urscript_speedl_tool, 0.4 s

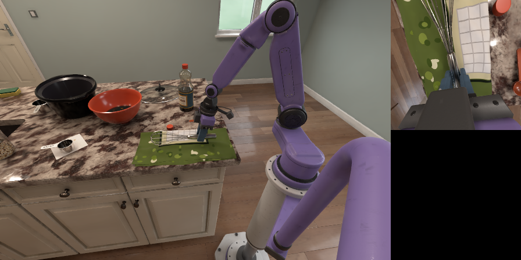R 21 484 561, -20 98 -2, -12 0 99, 22. Camera 524, 0 62 78, 100 0 0

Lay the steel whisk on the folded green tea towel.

speedl(in_tool([-0.012, 0.001, 0.039, 0.00, 0.00, 0.00]), a=5)
rq_move(128)
